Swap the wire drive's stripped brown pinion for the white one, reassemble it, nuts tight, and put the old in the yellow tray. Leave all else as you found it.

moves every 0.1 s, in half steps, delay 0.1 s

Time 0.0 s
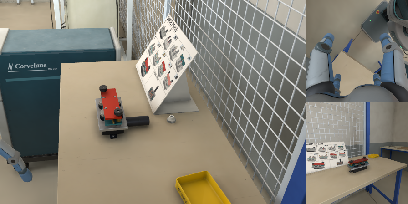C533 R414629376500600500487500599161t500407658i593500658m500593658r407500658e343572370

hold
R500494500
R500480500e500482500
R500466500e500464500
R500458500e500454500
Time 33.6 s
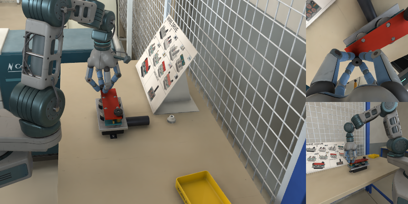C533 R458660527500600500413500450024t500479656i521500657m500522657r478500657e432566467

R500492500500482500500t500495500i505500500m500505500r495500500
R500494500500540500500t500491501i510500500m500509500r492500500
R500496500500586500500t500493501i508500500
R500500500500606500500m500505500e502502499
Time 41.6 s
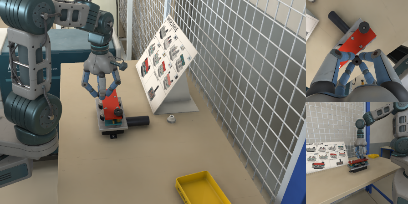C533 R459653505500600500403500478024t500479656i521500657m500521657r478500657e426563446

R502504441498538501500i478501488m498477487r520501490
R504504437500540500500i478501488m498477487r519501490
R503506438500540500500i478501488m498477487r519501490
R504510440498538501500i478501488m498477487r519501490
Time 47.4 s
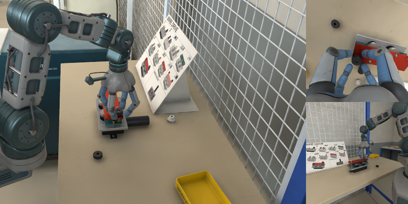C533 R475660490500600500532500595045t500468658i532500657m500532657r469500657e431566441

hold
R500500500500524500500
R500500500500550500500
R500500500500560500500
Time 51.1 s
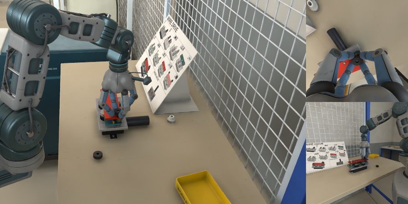C533 R475660489500600500412500453031t500475657i525500657m500525657r475500657e431566440

R500500500500608500500t500495500i505500500m500505500
R500502500500612500500r498500500
R500500500500614500500
R500500500500614500500
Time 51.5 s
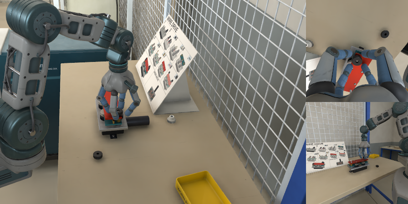C533 R475660489500600500404500528045t500468657i531500657m500532657r468500658e431566440

R500500500500612500500
R500500500500612500500e502506499
R501500502500612500500
R499500498500612500500
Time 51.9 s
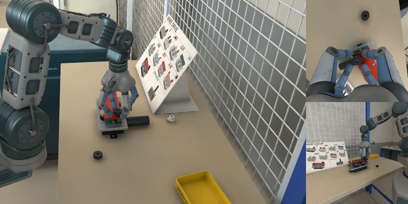C533 R476660490501600500456500590045t500468657i531500657m500532657r468500658e431566440

R500500500501612502500
R500500500501612502500
R500500500500614500500
R500500500500614500500
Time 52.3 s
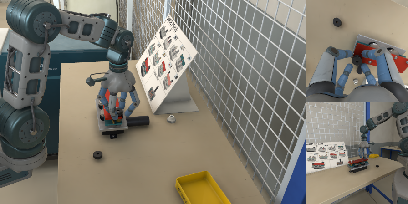C533 R475660489500600500525500597045t500468657i531500657m500532657r468500658e431566441

R500500500500612500500
R500500500500612500500
R500500500500612500500
R500500500500612500500
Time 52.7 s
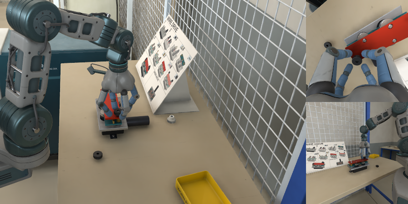C533 R475660490500600500593500538045t500468657i531500657m500532657r468500658e431565441

R500498500500612500500
R500500500500614500500e502504496
R500500500500614500500
R499500498502612499500
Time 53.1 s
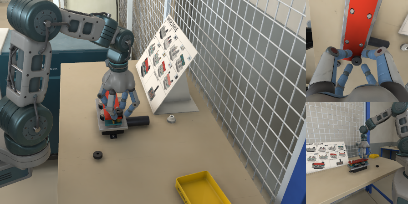C533 R475660490500600499594500467045t500468657i531500657m500532657r468500658e431565442

R501500502502612499500
R501500502500612500500t500504500i495500500m500496500r505500500
R500498500500612500500
R499500498500612500500t500504500m500496500r505500500
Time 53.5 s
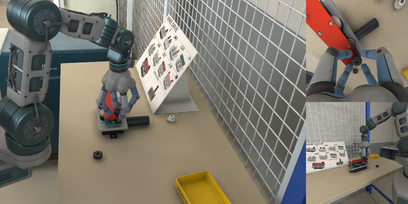C533 R476660490500600500531500405041t500470657i529500657m500530657r470500658e431565442

R500500500500614500500t500505500i495500500m500496500r505500500
R500500500500606500500i495500500m500496500r505500500
R500500500500566500500t500505500i495500500m500496500r505500500
R500500500500526500500t500505500i495500500m500496500r505500500
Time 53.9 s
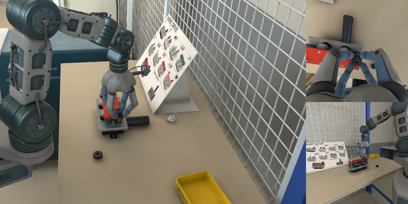C533 R475660490500600500456500410031t500475657i524500657m500525657r476500658e431564442

R500500500t500505500i498500500m500496500r501500500
Rt500499500i501500500m500498500r500500499
Rt500511494i481500490m500482491r520500490
R500500500500474500500t500522487i466500478m500467479r536500478
R500500500500430500500t500519489i470500482m500472483r531500482
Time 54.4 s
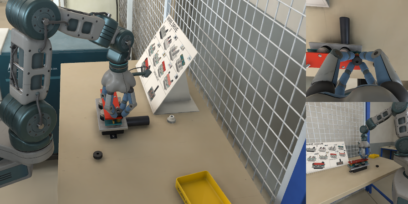C533 R475660490500600500451500413025t500478657i522500657m500523657r478500657e430564442

R500498500500400500500t500518491i471500483
R500498500500388500500t500519490i469500482m500471483r531500481
R500498500500386500500t500520489i467500480m500469481r534500479
R500498500500388500500t500521488i467500479m500468480r534500478
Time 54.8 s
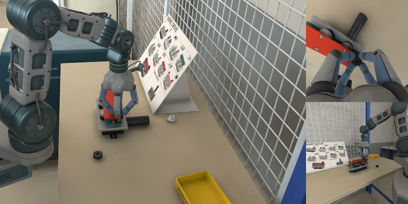C533 R475660490500600500512500401023t500480656i520500657m500521657r479500657e431564442

R500498500500388500500t500520489m500469480r534500479
R502498499500386500500i468500480m500469481r533500479e504506491
R502498499500386500500
R502500499503388501500
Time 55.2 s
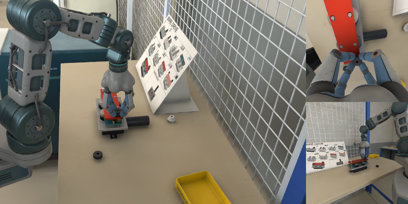C533 R475660490500600499581500442023t500480656i520500657m500521657r479500657e431565442

R502500499501388502500i469500480m500470481r532500480
R502498499500388500500
R503500501500388500500
R503500501500388500500
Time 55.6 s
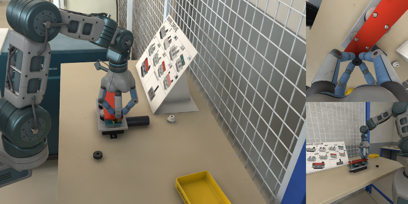C533 R475660490500600500598500520023t500480656i520500657m500521656r479500657e431565441

R503500501500386500500
R503500501500386500500t500519490m500471482
R503500501500388500500
R501500502500388500500
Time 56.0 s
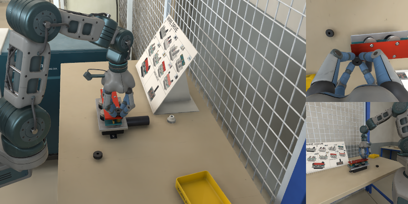C533 R475660489500600500552500585023t500480656i520500657m500521656r479500657e431565441

R501500502500386500500
R501500502500386500500
R501500502500388500500
R501500502500388500500
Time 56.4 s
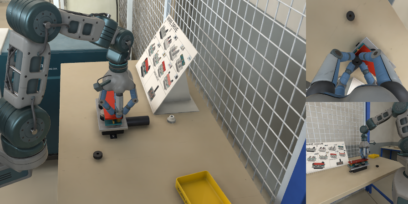C533 R475660489500600500473500596023t500480656i520500657m500521656r479500657e431565441

R501500502500386500500
R501500502500386500500e500508496
R501500502500388500500
R501500502502388499500
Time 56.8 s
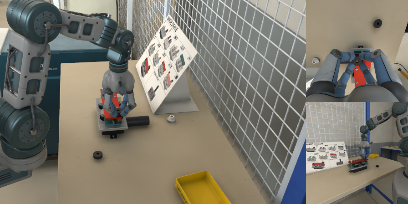C533 R475660489500600500411500546023t500480656i521500657m500521657r479500657e431566440

R501500502500386500500t500510496i483500492m500484492r517500492
R500500500500386500500t500499500i501500500m500499500r501500500
R500500500500412500500t500498500i502500500m500502500r498500500
R500502500502456499500t500496500i504500500m500504500r496500500
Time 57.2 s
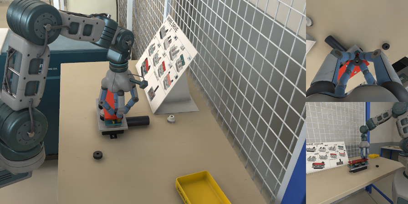C533 R475660490500600500406500466024t500479657i521500657m500522657r478500657e431566440

R500502500502512499500t500492500i509500500m500508500r491500500
R500500500500568500500t500491501i510500500m500509500r491500500
R500500500500602500500t500494501i506500500m500506500r494500500
R500500500500612500500m500502500
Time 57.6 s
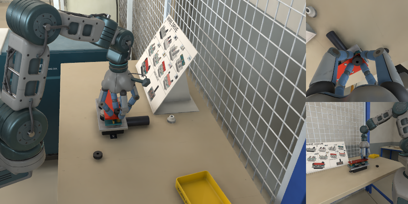C533 R476660490500600500405500468039t500471657i529500657m500529657r471500658e431566440

R500500500500612500500
R500500500498612501500
R500500500498614501500
R500500500500614500500e501504497
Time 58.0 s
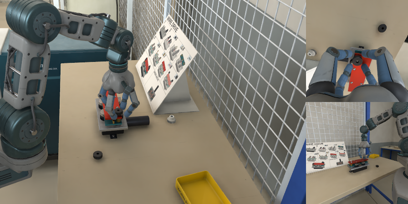C533 R475660490500600500412500547044t500469657i532500657m500531657r468500658e431566441

R500500500500612500500
R499500498500612500500
R499500503500612500500
R500500500500612500500
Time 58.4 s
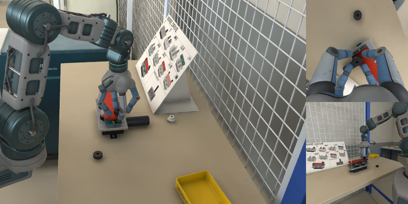C533 R475660489500600500465500594044t500469657i532500657m500531657r468500658e431566441

R499500498500612500500
R500500500500614500500
R501500502500614500500
R500500500500612500500
